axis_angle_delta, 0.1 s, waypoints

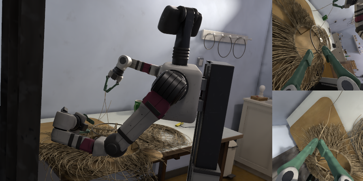R 452 -524 1007, 44 4 -90, -90 -3 -45, 0. L 419 -64 923, -23 -90 -36, -32 -28 90, 28. Camera 79 1144 1355, 11 -97 -19, -99 -13 11

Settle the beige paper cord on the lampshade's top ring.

right position: 0.3 -2.0 -3.0; rotation: -0.97 -0.18 -0.16 1.7
left position: 0.0 0.0 0.0
